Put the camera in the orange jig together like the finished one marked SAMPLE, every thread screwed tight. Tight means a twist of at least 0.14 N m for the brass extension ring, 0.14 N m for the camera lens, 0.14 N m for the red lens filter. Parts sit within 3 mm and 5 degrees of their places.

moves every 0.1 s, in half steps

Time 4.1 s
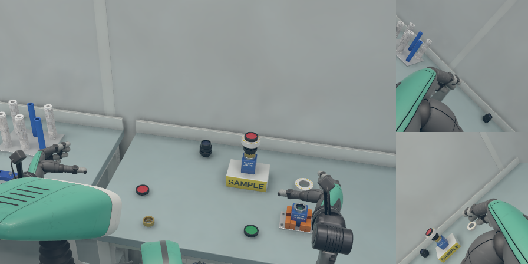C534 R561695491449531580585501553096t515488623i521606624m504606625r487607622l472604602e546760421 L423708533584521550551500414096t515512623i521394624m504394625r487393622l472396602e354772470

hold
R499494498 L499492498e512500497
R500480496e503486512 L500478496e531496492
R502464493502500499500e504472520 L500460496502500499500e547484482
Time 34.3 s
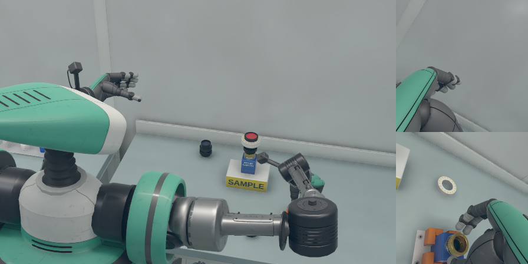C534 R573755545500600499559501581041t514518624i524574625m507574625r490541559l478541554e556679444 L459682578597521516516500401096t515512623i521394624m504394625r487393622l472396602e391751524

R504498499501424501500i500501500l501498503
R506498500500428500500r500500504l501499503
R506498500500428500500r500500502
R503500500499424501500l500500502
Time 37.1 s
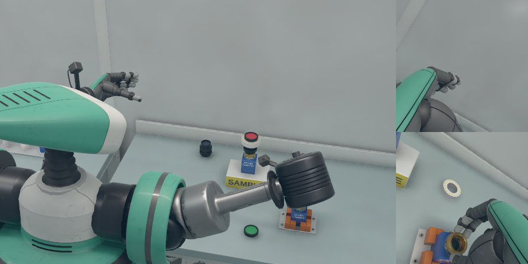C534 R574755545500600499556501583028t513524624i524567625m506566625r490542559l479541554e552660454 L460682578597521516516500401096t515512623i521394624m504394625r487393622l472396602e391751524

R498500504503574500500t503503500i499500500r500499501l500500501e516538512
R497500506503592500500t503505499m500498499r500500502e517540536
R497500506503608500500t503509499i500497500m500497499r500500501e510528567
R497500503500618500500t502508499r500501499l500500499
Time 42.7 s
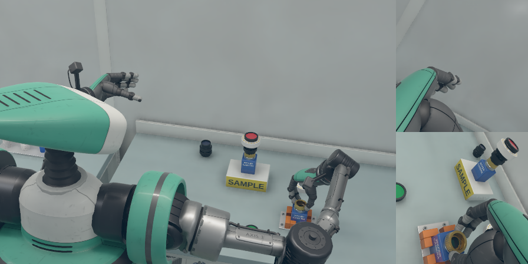C534 R575755545501600500441501581028t515526625i524569625m507568625r490542558l478541553e557705451 L460682578597521516516500401096t515512623i521394624m504394625r487393622l472396602e391751524

R493500504501560501500t503505499i499497500m499498500
R494502503500580500500t502504499i499498499m499500500r500499501l500500501
R496502501501596499500t502503499i500499499r500499502l500500502
R496502501501602499500m500501500r500499503
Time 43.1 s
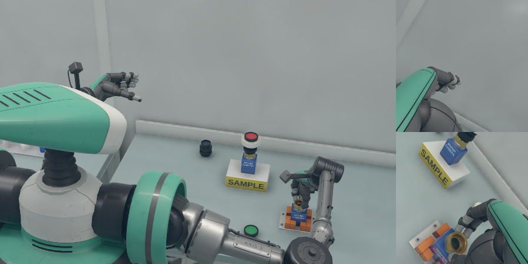C534 R575755545500600499493501600029t515524625i523568625m506567625r490542559l478541554e554709442 L460682578597521516516500401096t515512623i521394624m504394625r487393622l472396602e391751524

R496500501501604499500t502507499i500499500m501499500l501499502
R497500503501608499500t503512498i499497500m500497499l501500500
R496500504503610497500t503517496i499495499m500494498r500501498l501500499
R497498506502600496500t503515497l500501498
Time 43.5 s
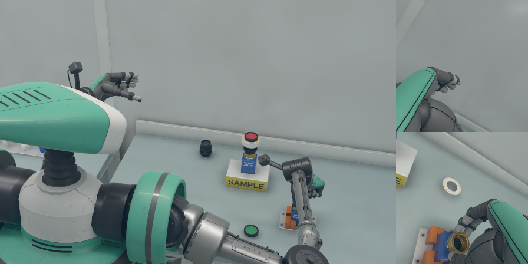C534 R574756545499600500562501579027t515526624i523567625m506568625r490541560l479540555e554709441 L460682578597521516516500401096t515512623i521394624m504394625r487393622l472396602e391751524

R497498506500588497500t503512497r500501497l500501498
R500496503501580499500t503510498i500497500m500495499r500501497l500501498e527358573
R501496501501584499500t503509498i500498500l500501498e508336601
R500496503501598499500t503508499m500495499
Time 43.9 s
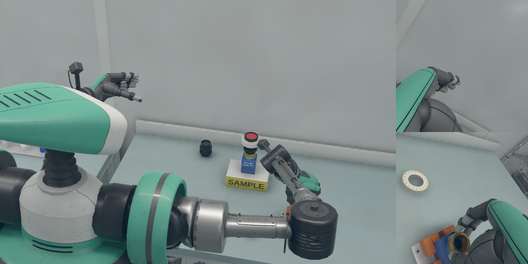C534 R574756545500600500595500531027t516526624i523567625m506569625r490543557l478542552e558685454 L460682578597521516516500401096t515512623i521394624m504394625r487393622l472396602e391751524

R494498508500598500500t502505499i500498500m500496499
R493498507500580500500t502504499i500499500r500500501l501499501
R496498504500542500500t501502499m500497499l500499501e482472557
R499498499497498500500t499498501i500499500m500497500r500500499l500501500
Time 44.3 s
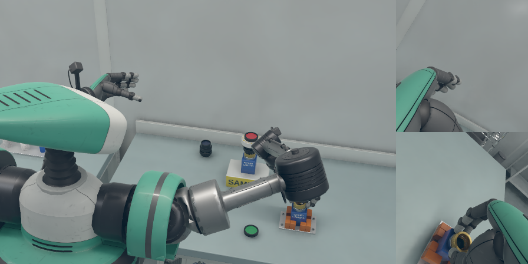C534 R574756546500600500598500479027t517529624i524568626m506573626r490543557l478541552e555671474 L460682579597521516516500401096t515512623i521394624m504394625r487393622l472396602e391751524

R502498496497456500500t498496501i500501500r500500499l500501499
R503498492499420501500t499496500m500498499
R505498490499406501500t500496500i500502500m500499499
R502500493499414501500t500496500i500503500m500501499
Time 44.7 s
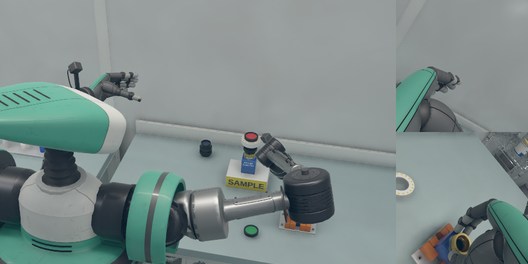C534 R574755545499600500597501524031t516524624i524569626m506572626r490543556l478542551e558679458 L459682579597520516516500401096t515512623i521394624m504394625r487393622l472396602e391751524

R499502499499430499500t500494500i500506499m500505499r500498502l501498502e496674406
R499504501500438500500t499495500i500505500m500504500r500499504l500499503
R504504496499436499500m500502500r500499503l500499504
R503502497497420500500i500501500r500499506l500499503
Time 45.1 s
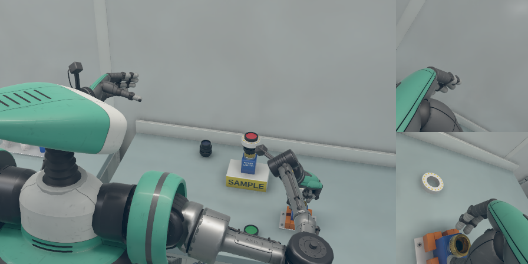C534 R574755546500600500579500561041t515519624i524575625m506576625r490541559l478541554e555708444 L460682578597521516516500401096t515512623i521394624m504394625r487393622l472396602e391751524

R502500496497402500500m500499500l501498504e483534467
R503500497500392500500r500500504
R504500499501392501500r500500502l501499502
R503498500500392503500l500500502
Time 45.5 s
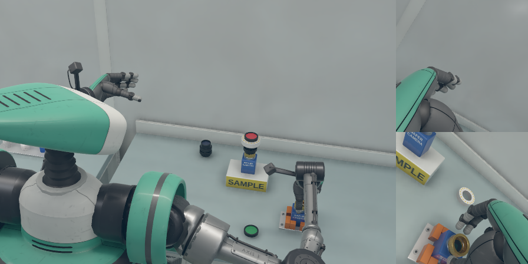C534 R574756545501600499524500597042t515518624i524575625m506575625r490540565l479539558e553712440 L460682578597521516516500401096t515512623i521394624m504394625r487393622l472396602e391751524

R501498501499394501500r500500501
R501496501500408503500
R504494499501434501500e517448542
R509494495501454501500e507486534
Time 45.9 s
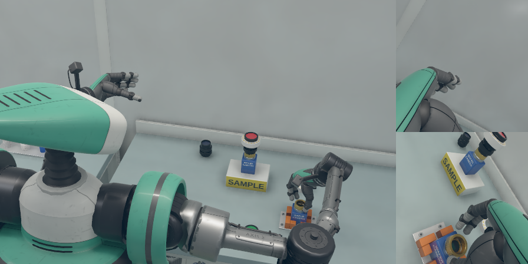C534 R575755546501600500455500589042t515518624i524575625m506575625r490540566l478539560e557702448 L460682579597521516516500401096t515512623i521394624m504394625r487393622l472396602e391751524

R505498493499460501500e497530532
R502500496499462501500e494552541
R499502499499462501500
R501502499499450501500t500505500i500495500m500495500e486554564
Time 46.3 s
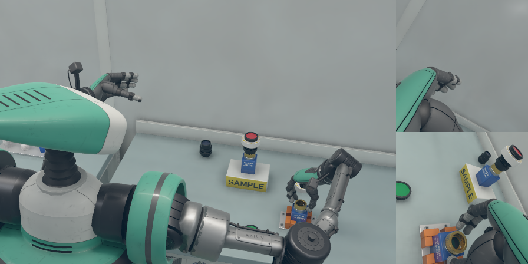C534 R575755545500600501432499573042t515518624i524575625m506575625r490540566l478539560e556709456 L460682578597521516516500401096t515512623i521394624m504394625r487393622l472396602e391751524

R501502499497426500500
R499502501499412501500t500505500i500495500m500495500
R497498503499420501500t500504500i499500500m500496500
R497496500497446500500t500504499i500498499m500498499
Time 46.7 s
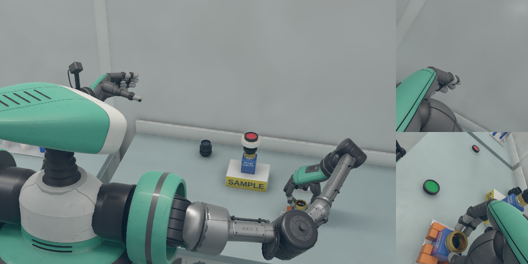C534 R575755546499600501404499529031t515524624i524570625m506569625r490540566l478539560e553715475 L460682579597521516516500401096t515512623i521394624m504394625r487393622l472396602e391751524

R500498497499490499500t501515496i499492498m500493497r500500497l501501498
R502500496499532499500t502523493i499487497m500490496
R502500496500564497500t501519494i499489498m500492497r500500497l501500497
R501500499500582497500t503519495m500492498r500500497l500500498
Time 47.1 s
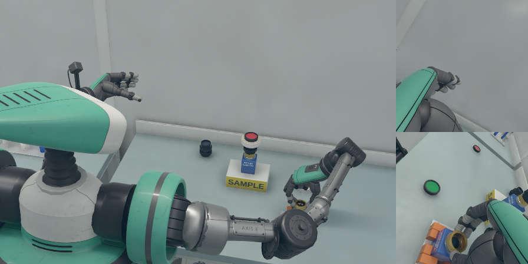C534 R575755546500600500408500540026t514527624i524568625m506567624r490540563l479540557e554715471 L460682578597521516516500401096t515512623i521394624m504394625r487393622l472396602e391751524

R500498500501590499500t504519494r500500497l500500498e512494394
R496498501501592499500t504517496i498491498r500500497l500500498e500506405
R494500503501592499500t503513496i499493498m499495498r500500497l501501498e484534420
R496500501501600499500t503511498i499495499m500496499l500501498e475544428
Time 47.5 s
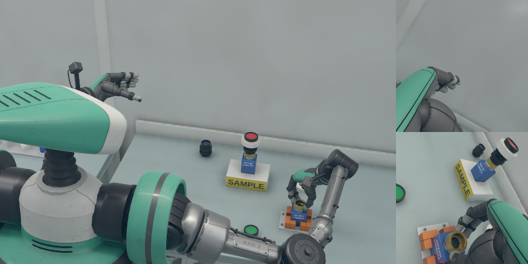C534 R575755545501600499449501586026t515526624i524568625m506566624r490540559l479540554e554717452 L460682578597521516516500401096t515512623i521394624m504394625r487393622l472396602e391751524

R497502500503610500500t503509498i499496499m500498499r500501498l500501498
R497502500501616499500t503509498r500501498l500500498
R496502501501618499500t503512497m500497499l500501498
R496502501501618499500t504520495i499491498m500493498r499501499e489518491
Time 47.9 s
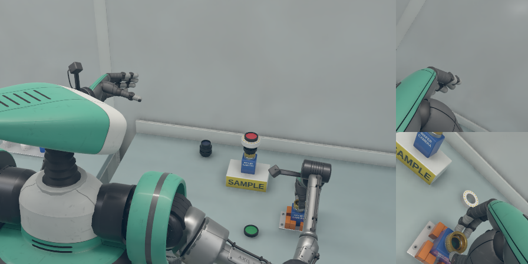C534 R575755545500600499513501599027t514525624i523568625m506567624r491541557l479541552e549723442 L460682578597521516516500401096t515512623i521394624m504394625r487393622l472396602e391751524

R496502501501616499500t505526492i499488497m499490497
R496502504501616499500r499502499
R496502504501618499500t506526491i499487496m500488496
R497504503501618499500t506524492i498488497m500489497e500518586
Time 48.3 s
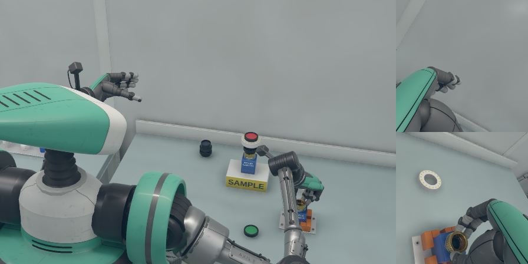C534 R574755545499600500586501551026t513527624i524567625m506567624r490543556l478542551e550724448 L460682578597521516516500401096t515512623i521394624m504394625r487393622l472396602e391751524

R499504501500614497500t506523493m500490497
R497502503499592499500t506521494i498489497
R496502504499570499500t506519495i499489497m500491497
R495502507500554500500t505517495i499490497m500492497e508478550
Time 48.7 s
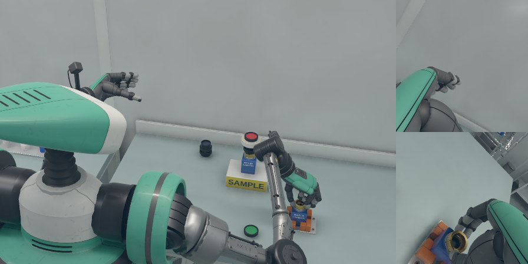C534 R574755545500600500600500494026t515527624i523568625m506567625r490543556l478542551e547730465 L460682578597521516516500401096t515512623i521394624m504394625r487393622l472396602e391751524

R495502507500550500500t504516496i499490498m500493498e538420533
R500504503500550500500t505514497e547390528
R501504501501552501500t505515496i499488497m500490497e534398531
R503502500501534501500t503509498i499493498m500494498e520424519
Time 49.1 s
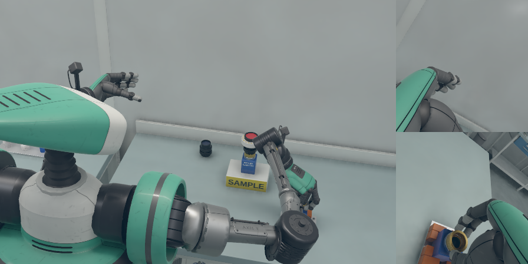C534 R573755546501600499592499460026t515527624i523569626m506568625r490543556l478542551e554713472 L460682578597521516516500401096t515512623i521394624m504394625r487393622l472396602e391751524

R503502500501498501500t500501500i500499500m500499500
R503502500500458503500t499500500i500501500m500502500
R501502499500426503500t500499499i500502500m500503500
R501500499500406500500t500499500i500502500m500503500
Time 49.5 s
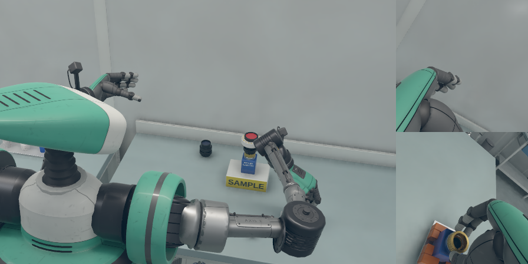C534 R574756546500600499597500476030t514525624i523570625m506570625r490543556l478542551e557705466 L460682578597521516516500401096t515512623i521394624m504394625r487393622l472396602e391751524

R501498499500398500500t500498500i500503500m500502500
R500498497500396500500t500494500i500505500m500504500r500499502l500499501
R502496496499398501500t500493500i500503500r500500504l500499503
R502496496499398501500t500495500r500499503l500499503
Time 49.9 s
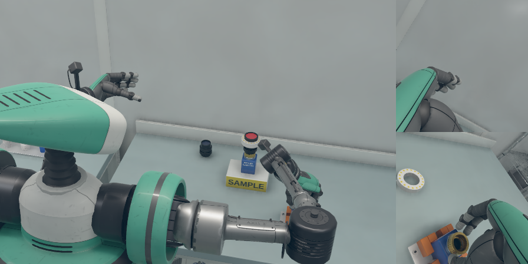C534 R574756545500600499590500544040t515520624i523575626m506574625r490542558l478541552e558692450 L460682578597521516516500401096t515512623i521394624m504394625r487393622l472396602e391751524

R503498497500398503500t500499500r500498506l501498506
R501500499501400501500e489462458
R504498499501410501500r500501503l501499504
R506496500501418501500r500500502
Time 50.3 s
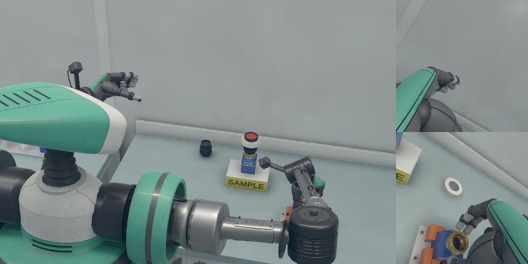C534 R574756545501600499542501591042t515518624i523575626m506575625r490541564l479539558e556684441 L460682578597521516516500401096t515512623i521394624m504394625r487393622l472396602e391751524

R504498499501422501500r500500502
R503498500501424501500
R501498501501426501500r500499501
R501498501501436501500
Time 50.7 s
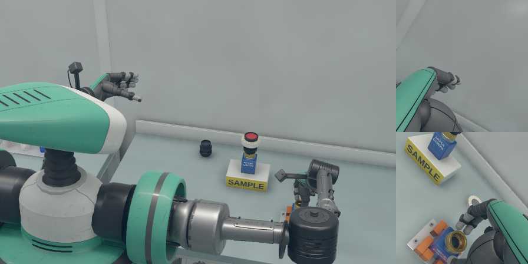C534 R574755545501600500491500600042t515518624i523575626m506575625r490541566l479539559e557686443 L460682578597521516516500401096t515512623i521394624m504394625r487393622l472396602e391751524

R500500500501448501500
R500500500500470500500
hold
hold
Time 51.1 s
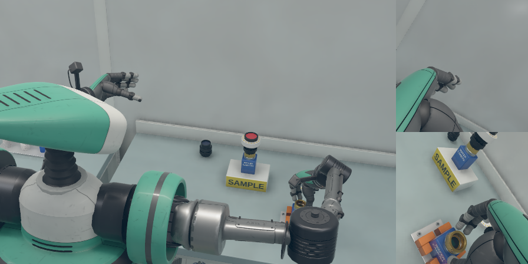C534 R575755545501600500467500595042t515518624i523575626m506575625r490540566l479539559e558689446 L460682578597521516516500401096t515512623i521394624m504394625r487393622l472396602e391751524

Ri500499500
R497500500t500506500i500495500m501495500
Rt500510500i500495500
R497500500t500504500i500494500m500495500
Ri500494500m500495500
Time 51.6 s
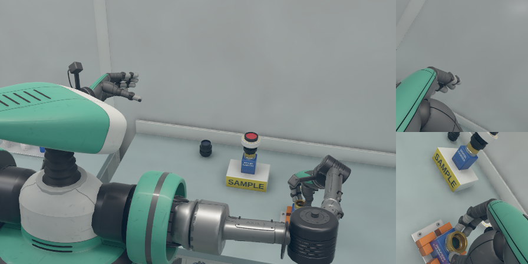C534 R574755545501600500468500595031t515524624i523570626m507570625r490540566l479539559e558689446 L460682578597521516516500401096t515512623i521394624m504394625r487393622l472396602e391751524

Rt501505499i500497499m500498499
R499500499499502501500t502518496i499493498m500494498r500501498l500501498
R499500499500518500500t503527492i499489497m499490496r500500497l501500497
R499498501500538500500t503527491i499488497m499489496r500500497l501500497
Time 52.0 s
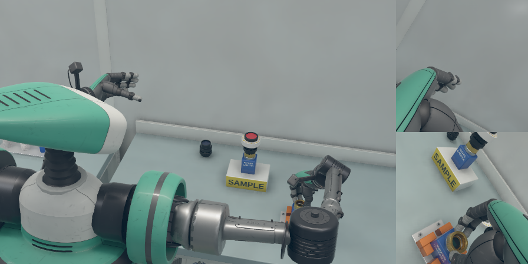C534 R574756545500600500472500596026t515527624i524568625m506568625r490540564l479539557e557688445 L460682578597521516516500401096t515512623i521394624m504394625r487393622l472396602e391751524

R499500501500556500500t503527491i498486496m499487496r500500497l501500497
R499500501501564499500t503525492r500500497
R497500500501568499500t504524492m500489496r500500497l500500498
R497500500501570499500r500501497l500500498
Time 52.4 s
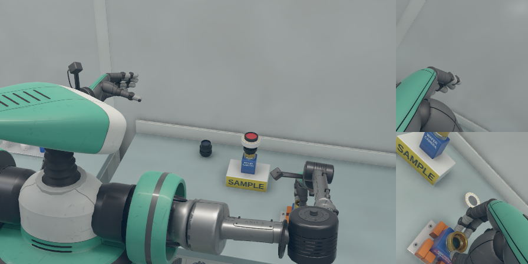C534 R574756545501600500513500599025t514527624i524567625m505567625r490540560l479539554e556683441 L460682578597521516516500401096t515512623i521394624m504394625r487393622l472396602e391751524

R499500501501572501500
R499500501501570501500t504522493i498489497m500490496r500501497l500501498
R499498501501562499500t504520494m500491497
R499498501501552499500t503515496i499492498m500494498
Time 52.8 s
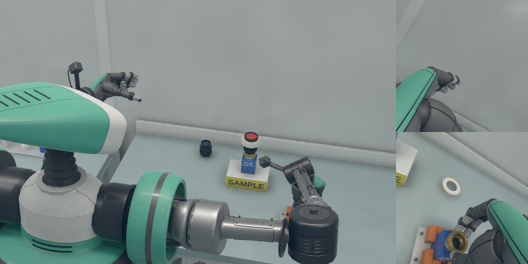C534 R573756545500600500556500583026t514527624i523568625m505567625r490541557l479540552e556683442 L460682578597521516516500401096t515512623i521394624m504394625r487393622l472396602e391751524

R499498501500532500500t501505499i500497499m500498499r500500501l500500501
R499498501500514500500t500499500i500501500m500501500
Rt500499500m500501500l500499501
Rt500499500i500502500m500502500
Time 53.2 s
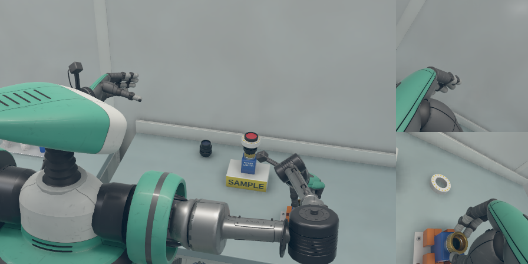C534 R573756545500600500567500574029t513524624i524569625m505569625r490541558l478540553e557685443 L460682578597521516516500401096t515512623i521394624m504394625r487393622l472396602e391751524

Rt501499500i500502500m500502500
Rt501494500i500505500m500505500r500500501l501500501
Rt501495500i500504500m500505500r500500502l501500502
Rm501503500l500501504
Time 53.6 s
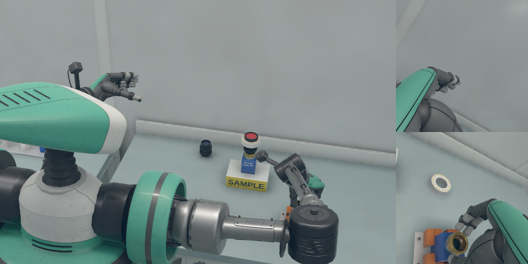C534 R573755545500600500567500574038t514520624i524573625m505574625r490541559l479539554e557685443 L460682578597521516516500401096t515512623i521394624m504394625r487393622l472396602e391751524

Rr500500502l500500504
R500498500r500500502l500500503
Rt501500500r500500502
Rr500500502l500500502
Rr500500502
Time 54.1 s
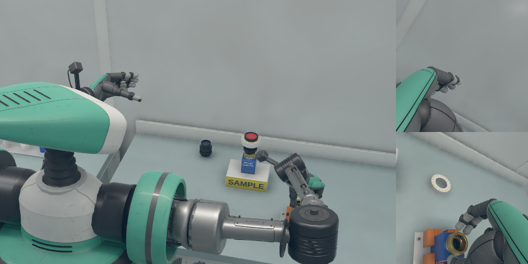C534 R573755545500600500567500574040t515519624i524574625m506574625r490541563l478539559e557685443 L460682578597521516516500401096t515512623i521394624m504394625r487393622l472396602e391751524

Rr500500502
Rr500500502
R497490500504498496500t500494500i500506500m500506500l501500500
R496472498512494486500t500490500i500510500m500510500r500499501
R483450496519490480500r500499501e487470465
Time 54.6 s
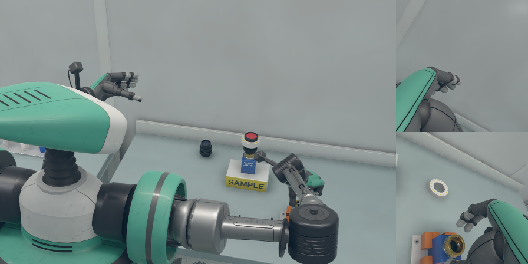C534 R573752545506600505565492576055t515512624i524582625m506582625r490540566l479539559e556683442 L460682579597521516516500401096t515512623i521394624m504394625r487393622l472396602e391751524

R462438494521488478500e485470460
R434444496519488480500e486474467
R407462496519486480500e490482477
R389486504515484484500
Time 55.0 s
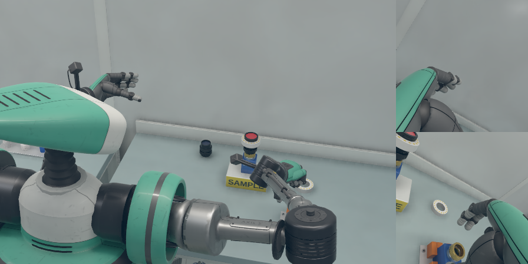C534 R559742545519596520555472579060t515509624i524584625m506584625r490540566l479539559e553678435 L460682578597521516516500401096t515512623i521394624m504394625r487393622l472396602e391751524

R386498518510480491500
R391508535504478499500
R399508552503478503500
R408506568503478506500
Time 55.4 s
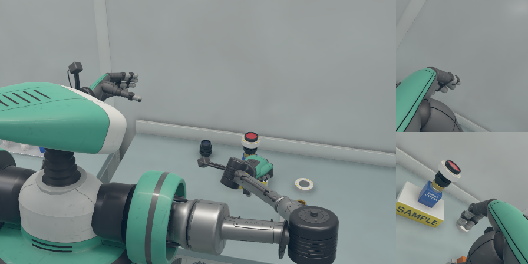C534 R538743553517595527543468584060t515509624i524584625m506584625r490540566l479539559e556684442 L460682578597521516516500401096t515512623i521394624m504394625r487393622l472396602e391751524

R413506577504476504500
R420506584504476504500
R425506587504476502500
R429506592504476502500
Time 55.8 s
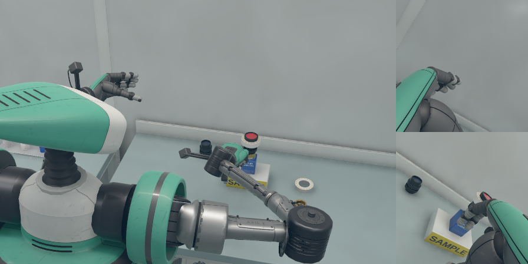C534 R522744570511594531529467590060t515509624i524584625m506584625r490540566l479539559e558700459 L460682578597521516516500401096t515512623i521394624m504394625r487393622l472396602e391751524

R435506595506476500500
R443506601504478499500
R453506606506478497500e471542589
R467504609502478496500
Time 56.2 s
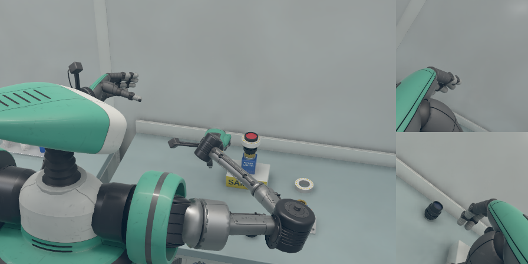C534 R511745588507594535516465592060t515509624i524584625m506584625r490540566l479539559e553712477 L460682578597521516516500401096t515512623i521394624m504394625r487393622l472396602e391751524

R487502613495480494500
R503504616486484497500
R515512617479486500500
R514518610473488503500
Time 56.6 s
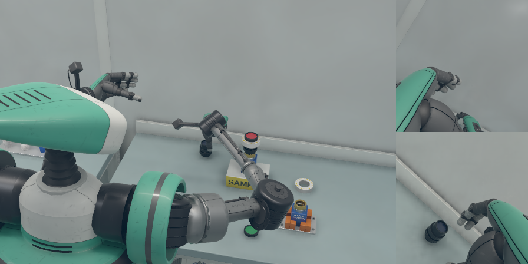C534 R511747613504597524503476597060t515509624i524584625m506584625r490540566l479539559e544714497 L460682578597521516516500401096t515512623i521394624m504394625r487393622l472396602e391751524

R503524592471490504500
R494526568470490503500
R492526545469490504500
R493516525476492503500
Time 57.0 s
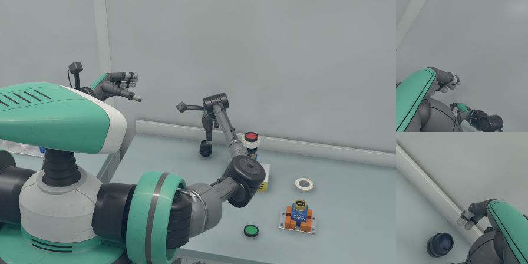C534 R509752626501600502495498600060t515509624i524584625m506584625r490540566l479539559e529710515 L460682579597521516516500401096t515512623i521394624m504394625r487393622l472396602e391751524

R497506508489498502500
R501500501
hold
R501500499500500500500
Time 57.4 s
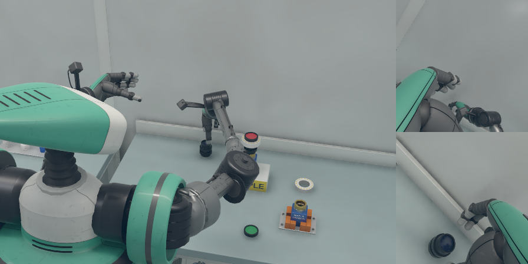C534 R509752626500600500495500600060t515509624i524584625m506584625r490540566l479539559e525709518 L460682578597521516516500401096t515512623i521394624m504394625r487393622l472396602e391751524

hold
hold
R497508503
R493518504
R490530504
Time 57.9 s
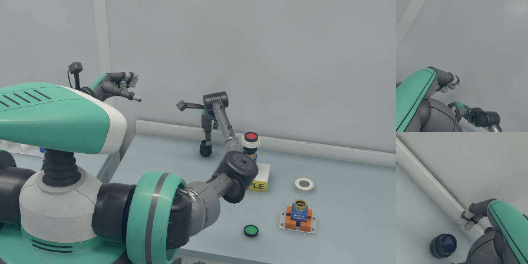C534 R509754626500600500495500600060t515509624i524584625m506584625r490540566l479539559e525709519 L460682578597521516516500401096t515512623i521394624m504394625r487393622l472396602e391751524

R491536502t500504500i500497500m500497500e493506501
R496540501t500510500i500492500m500492500
R500536500t500512500i500488500m500488500
R501532499t500509499i499496499m500496499r500500499
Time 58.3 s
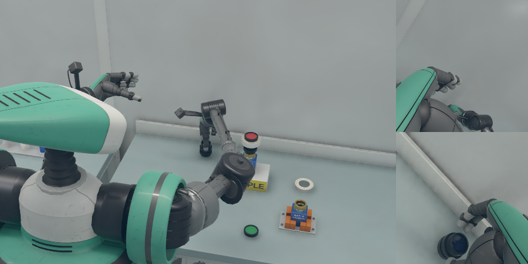C534 R507762627500600500495500600044t515518624i524576625m506576625r490540566l479539559e523711519 L460682578597521516516500401096t515512623i521394624m504394625r487393622l472396602e391751524

R500522500t500499500i500499500m500499500r499500500
Rt500499500i500499500m500499500
Rt501515497i499491499m500491498r500501499l500500499
Rt503530492i498484497m499485496r500500497l500500497
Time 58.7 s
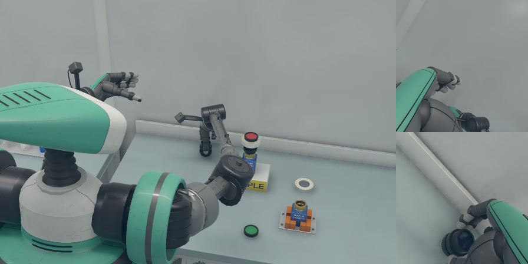C534 R507765627500600500495500600037t515521624i523573625m506573625r490540566l479539559e522712519 L460682578597521516516500401096t515512623i521394624m504394625r487393622l472396602e391751524

Rt503534488i498482495m499483494
Rt502528491i499485496m499486495r500500497l501500497
Rt502525493i499486497m500487496r500500497
Rt501517496i499490498m500491498l501501498
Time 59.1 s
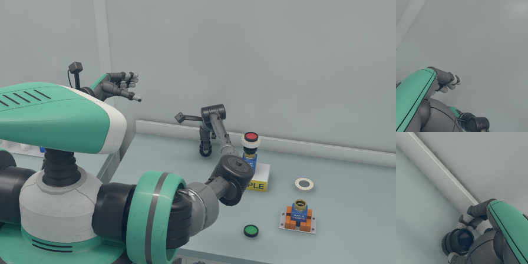C534 R507765627500600500495500600034t515523624i524572625m506572624r490540561l479540556e522712519 L460682578597521516516500401096t515512623i521394624m504394625r487393622l472396602e391751524

Rt500509498i500494499m501495499r500500497l500500498
R500498500t500506499i500495499m500496499l500500498
Rt500504500i500496500m500497500r500501497l500500498
Ri499497500m500498500r500501499l500501499
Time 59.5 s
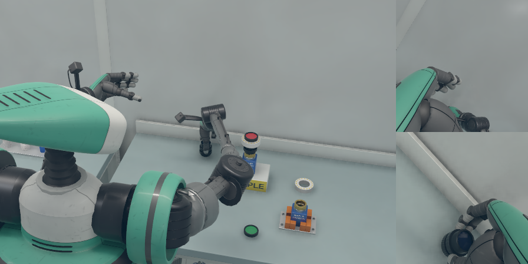C534 R507765627500600500495500600036t515521624i524572625m506572625r490540558l479540553e522712519 L460682578597521516516500401096t515512623i521394624m504394625r487393622l472396602e391751524

Rt500505499r500502500
Rt500504499i500498499
R500490497509496498500r500501501l500500501
R499472493521488497500r500500502l500500502
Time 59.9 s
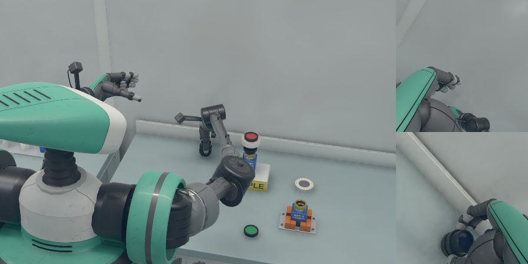C534 R507764627501600503493497600037t515520624i524572625m506572625r490542559l478541553e523712518 L460682579597521516516500401096t515512623i521394624m504394625r487393622l472396602e391751524

R497452479531484493500t500507499i499497500r500500501
R492438456534480493500t501508499i499496500m500497499r500500499l501500500
R483440428533478492500t501510498m500496498r500501498l500500498
R479454406530476491500i500495499r500501498l500501498
